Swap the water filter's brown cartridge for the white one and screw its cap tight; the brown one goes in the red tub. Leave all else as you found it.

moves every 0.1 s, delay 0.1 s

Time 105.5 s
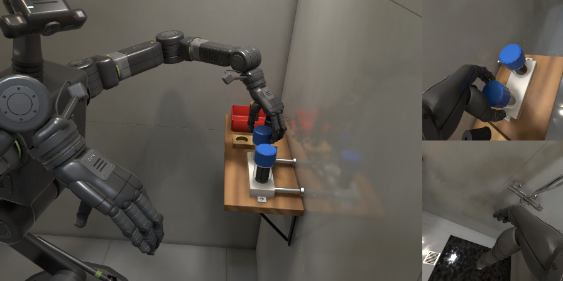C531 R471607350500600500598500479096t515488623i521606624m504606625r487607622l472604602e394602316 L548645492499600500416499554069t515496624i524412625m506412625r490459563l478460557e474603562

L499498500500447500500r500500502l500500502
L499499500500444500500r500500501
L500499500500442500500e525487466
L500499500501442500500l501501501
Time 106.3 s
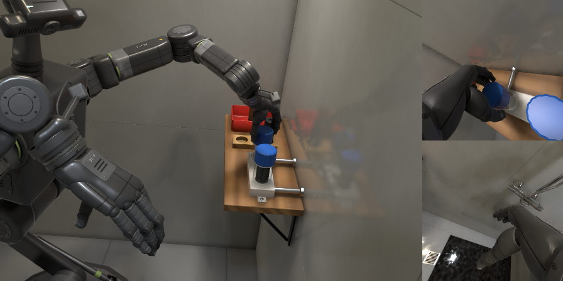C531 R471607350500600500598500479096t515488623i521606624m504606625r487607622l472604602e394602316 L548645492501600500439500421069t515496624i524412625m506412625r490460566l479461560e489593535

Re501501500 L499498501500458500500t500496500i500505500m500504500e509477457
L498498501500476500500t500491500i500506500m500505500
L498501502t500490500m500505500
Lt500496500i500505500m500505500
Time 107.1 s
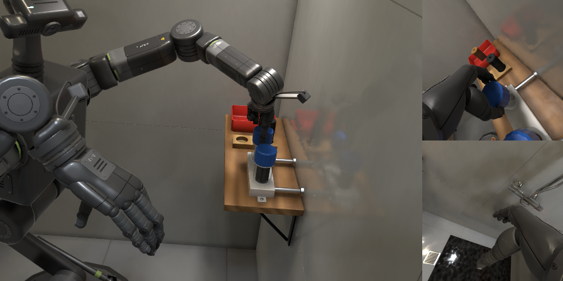C531 R471607350500600500598500479096t515488623i521606624m504606625r487607622l472604602e395602316 L548645492501600500483500401055t515489625i524419625m506418625r490460566l479461560e490588524

Lt502469493i499515498m500514496l501500497
L499500501500505500500t502474494i499513498m500512497r500500497l501499497
L500500502500519500500t502475495i498515498m500514497r500500497
L500499502500535500500t501479496i498512499m500511498l500500498e489494526
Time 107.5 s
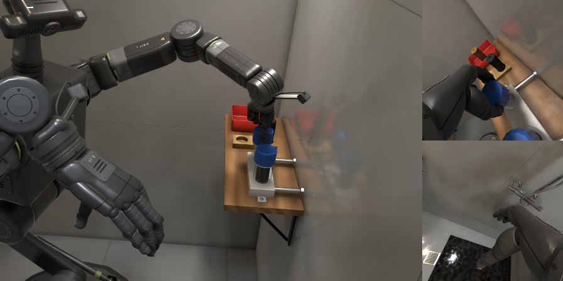C531 R471607350500600500598500479096t515488623i521606624m504606625r487607622l472604602e395602316 L548645491500600500479500402051t516486624i524420625m506419625r490460562l479461556e490588526

L500499502500548500500t501482497i499510499m500510498r500500497l500500498
L499500502500554500500t500484498i499508499m500507499l500500498e479498544
L499500501499557500500t500487498i500507499m500506499r500499497l500499498
L499500501499558500500t500488499i499506500m500505500l500499498e475510547
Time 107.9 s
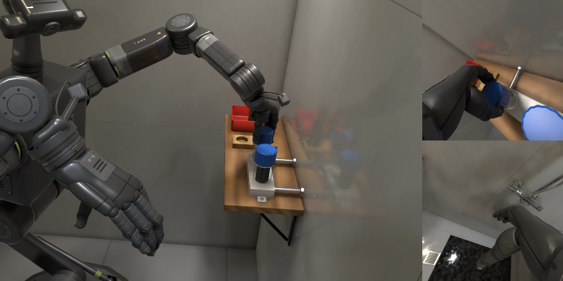C531 R471607350500600500598500479096t515488623i521606624m504606625r487607622l472604602e395602316 L548645492500600500424500434052t515487624i524420625m506420625r490460559l479460553e483587542

L499500501500558500500
L499500501500556500500t500487499m500506499r499499499l500499499e476514537
L499500501499553500500t500486498i499507499r499499499l500499499
L500500501499550500500
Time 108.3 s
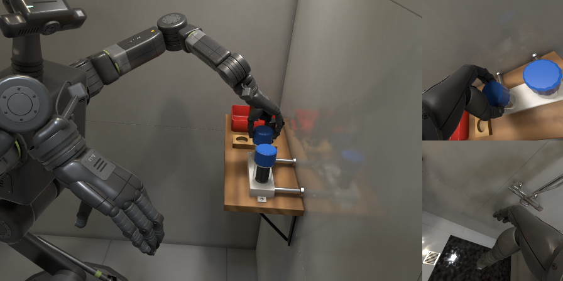C531 R471607350500600500598500479096t515488623i521606624m504606625r487607622l472604602e395602316 L548645492500600501400500506052t516487624i524420626m506419625r490459557l478459552e475592557

L500500501499548500500r500499499
L500500501499546500500t500485498i500508499
L500499501500546500500t500484498m500507499r500498499
L500499501500548500500e514530493
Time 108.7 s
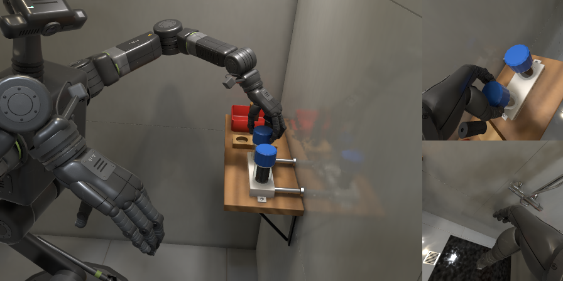C531 R471607350500600500598500479096t515488623i521606624m504606625r487607622l472604602e395602316 L548645492500600500424500564052t516487624i524420625m506420625r490458556l478458551e474599561

L500500501500549500500t499484498e521533485
L499500501499548501500
L499500501500543501500t499488499i499506500m500505499
L499499500500529500500t500496500i500502500m500502500
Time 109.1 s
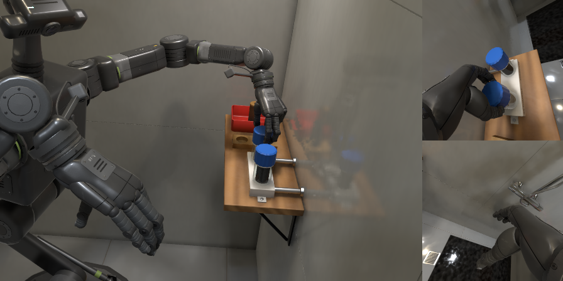C531 R471607350500600500598500479096t515488623i521606624m504606625r487607622l472604602e395602316 L548645492500600500477500597052t516487624i525420625m506420625r490457556l478458551e481609554

Lt500501500i500499500m500499500
L499498501t500501500
L499499501500497501500t499502500i500498500m500498500
L499499501500483501500t499502500i500498500m500498500
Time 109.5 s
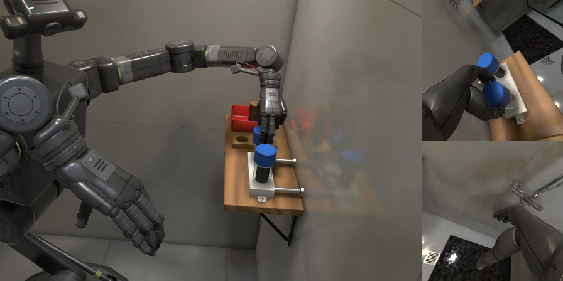C531 R471607350500600500598500479096t515488623i521606624m504606625r487607622l472604602e395602316 L548645492500600500495500600055t517489624i525418625m506418625r490457556l478458551e483609551

L499499501500467500500t499505500i500494500m500495500r500501501l500501501
L499498501500456500500t499506500i499494500m500494500r500500503e479491524
L498498500500453500500r500501504l501502505
L499498500500451500500r500503505l501501504
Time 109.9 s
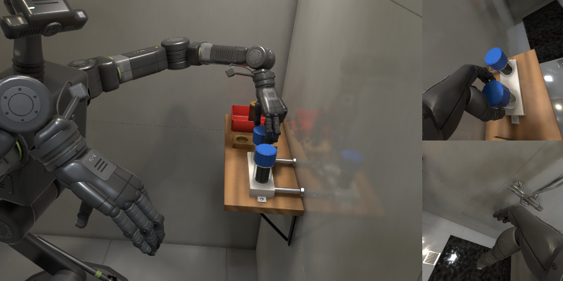C531 R471607351500600500598500479096t515488623i521606624m504606625r487607622l472604602e395602316 L548645492499600500453499588066t516494624i524413625m506413625r490457558l478459552e476606560

L499499499500450500500r500502506l501502504
L500499500499450499500r500500504l500500504
L499499500500449499500r500499503l500500504
L499499500500447500500r500500502
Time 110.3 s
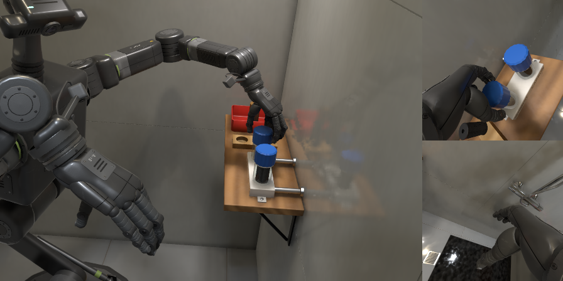C531 R471607350500600500598500479096t515488623i521606624m504606625r487607622l472604602e395602316 L548645492500600500408500540069t515496624i524412625m506412625r490459564l479461558e475603561

L499499499500443500500
L500498500500441500500t500499500r500501501
L500498500500444500500e526489462
L500499501500449500500i500501500m501501500
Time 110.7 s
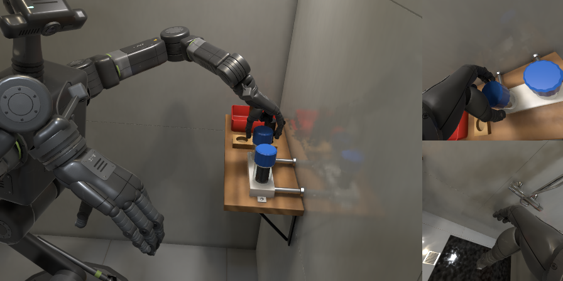C531 R471607350500600500598500479096t515488623i521606624m504606625r487607622l472604602e395602316 L548645492500600499406500466069t515496624i524412625m506412625r490460566l478461560e483599549

L499500501501465500500t500495500i500505500m501505500e516492471
L498500501501482500500
Lt500495500i500505500m500505500
Lt500496500i500505500m500505500
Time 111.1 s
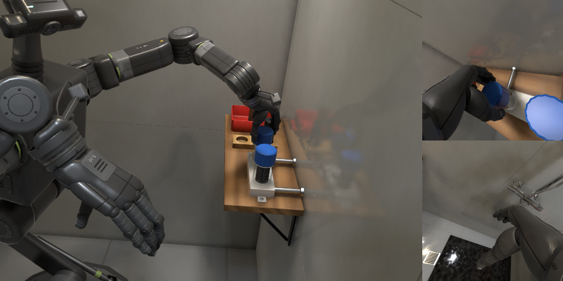C531 R471607350500600500598500479096t515488623i521606624m504606625r487607622l472604602e394602316 L548645492501600500427501432060t515491624i524416625m507416625r490460566l478461560e487597542

Lt500496500i500505500m500505500
Lt500496500i500505500m500505500
Lt500498500i500501500m500501500
Lt501485498i499506499m499506498r500500498l500500498
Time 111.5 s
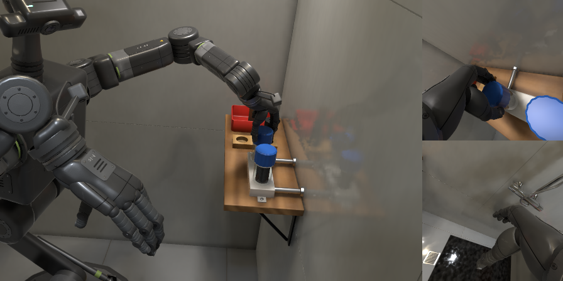C531 R471607350500600500598500479096t515488623i521606624m504606625r487607622l472604602e394602316 L548645492501600500427500431055t515489624i524420626m507420626r490460566l478461560e487597542

Lt502473496i499512499m499512497r500500497
L499500500t502468494i499515498m499515496l501500497
Li499515498m500515496r500500497
Lt502468493i499518497m500518496r500500497l501499498
Ll501499498
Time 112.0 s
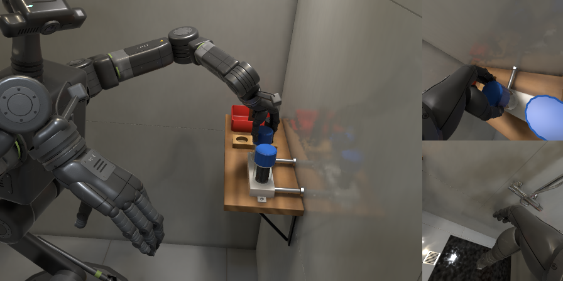C531 R471607350500600500598500479096t515488623i521606624m504606625r487607622l472604602e394602316 L548645492501600500427500432051t515487625i524421626m506420625r490460562l479460556e487597541

Lr500500497l500500498
Lt502467492i498517497l500500498
L499500500500506500500
L499500500500523500500r500499498l500499498
L499500500499541501500
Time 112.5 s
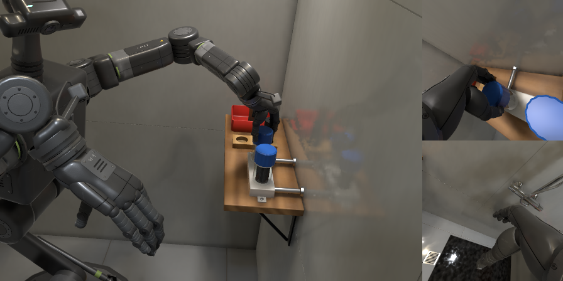C531 R471607350500600500598500479096t515488623i521606624m504606625r487607622l472604602e394602316 L548645492500600500424500435051t515487625i524421626m506420626r490460559l479460554e485597544

L499500500499554501500e475508539
L499500501500558500500r499499498l500499498
L498500500500558499500
L498500500499556500500
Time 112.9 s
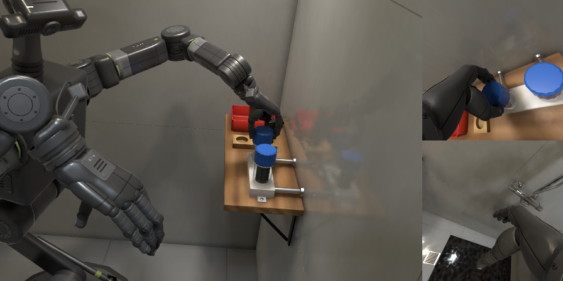C531 R471607350500600500598500479096t515488623i521606624m504606625r487607622l472604602e395602316 L548645492500600501400500500051t515487625i524421626m506421626r490459557l478459551e477601558

L499500501499553500500r500498499
L499500501499550500500e496510506
L499500500499545500500
L499500500499540500500
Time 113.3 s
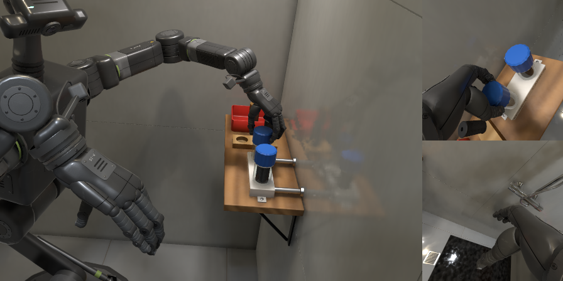C531 R471607350500600500598500479096t515488623i521606624m504606625r487607622l472604602e395602316 L548645492500600500423500564051t518487625i523421626m506421626r490457555l478458551e475605561

L498500500500534500500
L498500499500529500500t496467492m501515496
L497500499500524500500t493467492
L496500499500520500500
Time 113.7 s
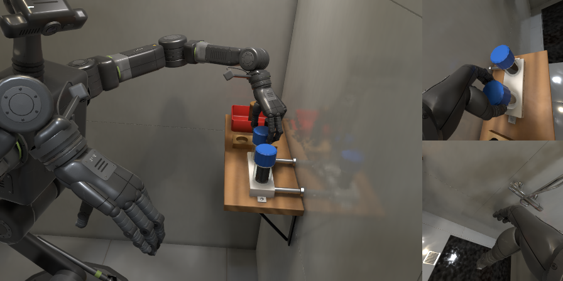C531 R471607350500600500598500479096t515488623i521606624m504606625r487607622l472604602e395602316 L549645492500600500456500590050t525487624i522421625m505423625r490457555l478458551e478608558

L496500499500513500500t485467492i500518497
L496500499500508501500
Lt483467491
hold
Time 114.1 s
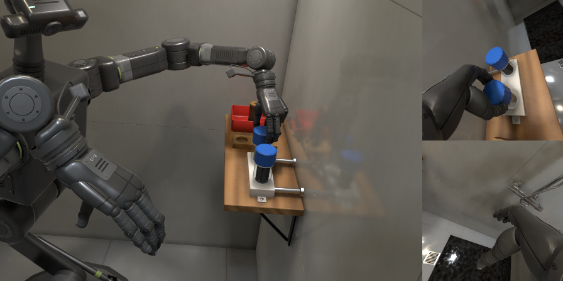C531 R471607351500600500598500479096t515488623i521606624m504606625r487607622l472604602e395602316 L549645492500600499467501594050t525486624i521420625m504424625r490457555l478458551e479609557

Lt482467491i502519497
L495499498t495481497i501512499m501508498
L495499498501503500500t499497500i500502500m500502500
L495498498501502500500t502501500i500499500m500499500
Lt501501500i500499500m501498500
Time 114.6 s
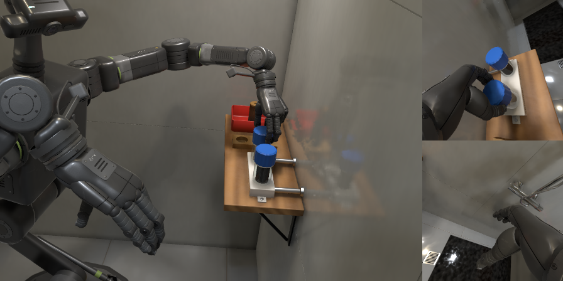C531 R471607351500600500598500479096t515488623i521606624m504606625r487607622l472604602e395602316 L549645492500600499467501595052t522488625i521419626m504423626r490457555l478458551e479609557

L497497500t502501500i500498500m501498500
L498497500500500501500t501502500i500497500m501499500e500494499
L499492501t498507500i500493500m501493500r500502502l500501502e500493499
L499480501500499500500t495510500i501488500m501486499r500501503l500501503
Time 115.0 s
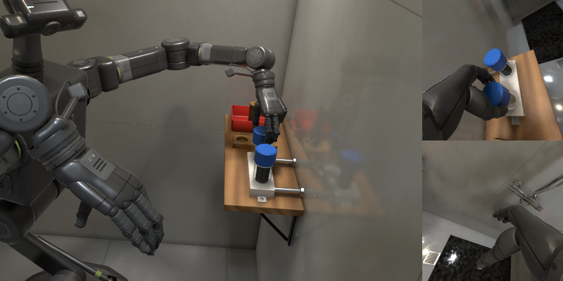C531 R471607350500600500598500479096t515488623i521606624m504606625r487607622l472604602e395602316 L548645491500600500468500595057t523490625i521416626m505419626r490457555l478458551e479607557

L496469501500498500500t494514500i502484500m501481499r500502507l501502506
L487462500500495500500t495515499i501487499m501482499r500500505l500501504
L475466500500491500500t497513498i501493499m501487500r500501503
L463473501500486500500t498508498i501494498r500500502l500500502
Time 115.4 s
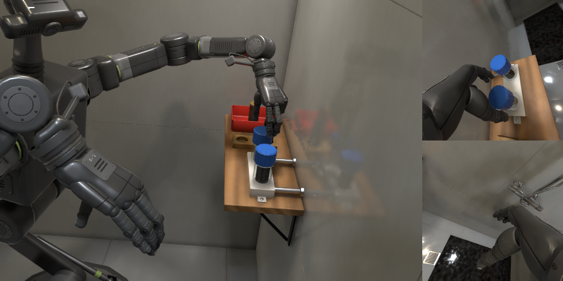C531 R471607350500600500598500479096t515488623i521606624m504606625r487607622l472604602e395602316 L545633492500600500463500593093t517507624i523399625m506398625r490459562l478460556e477603559

L456482501500483500500r500500502
L453486501500482500500r500500502e470495526
L456488501500483500500i500499500r500500502l501500502e472496521
L466490501500487501500e479495514
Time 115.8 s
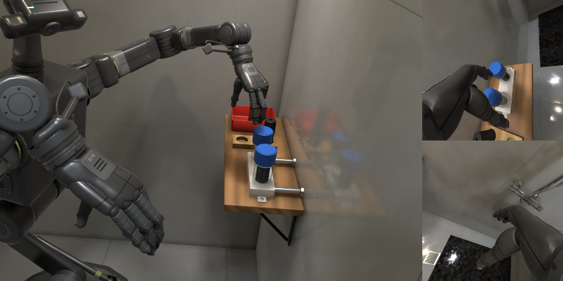C531 R471607350500600500598500479096t515488623i521606624m504606625r487607622l472604602e395602316 L529626493500600500444500583096t516512623i524394624m506394625r490459564l478460558e466601569

L476493500500491501500
L488497500500495501500r500501501
hold
L500499501500500500500
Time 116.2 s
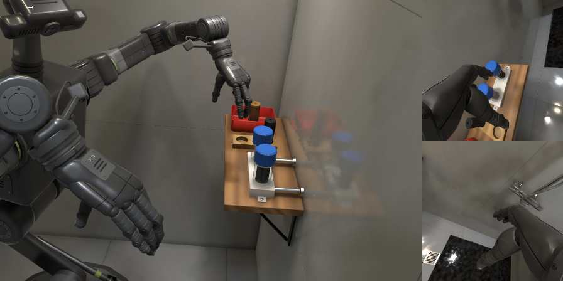C531 R471607350500600500598500479096t515488623i521606624m504606625r487607622l472604602e395602316 L520624493500600500435500576096t516513623i524394624m506394625r490459566l479460559e462601572

hold
hold
L499499500
hold
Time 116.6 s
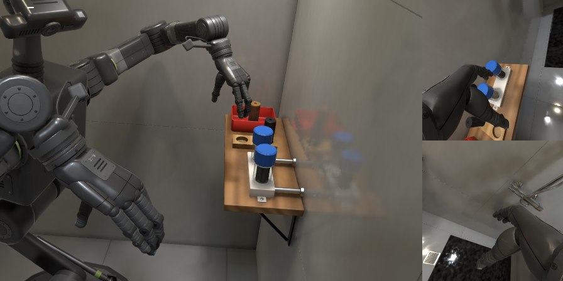C531 R471607350500600500598500479096t515488623i521606624m504606625r487607622l472604602e395602316 L521624493500600500435500576096t516513623i524394624m506394625r490460566l479460559e462601572

hold
hold
hold
hold
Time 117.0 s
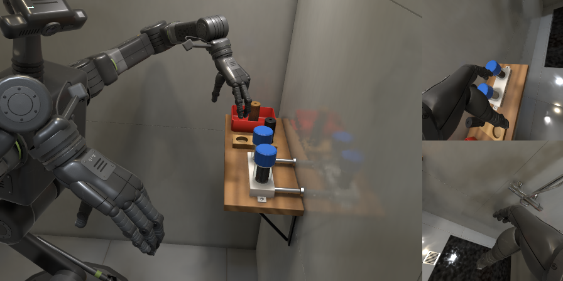C531 R471607350500600500598500479096t515488623i521606624m504606625r487607622l472604602e395602316 L521624493500600500435500576096t516513623i524394624m506394625r490460566l479460559e462601572

hold
hold
hold
hold
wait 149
done
